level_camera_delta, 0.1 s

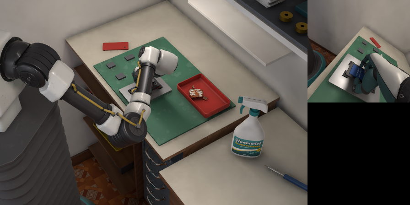R -58 1250 1243, -11 99 -9, -57 1 82, 23, tips 17 21 107, 17 72 108, 6 45 63, -10 43 56, -22 42 51. Base. Camera 2172, -1 73 68, 100 1 0

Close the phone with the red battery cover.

R500499500500500500499t500501499i500500500m500500506r500498504l501499503 B500500500
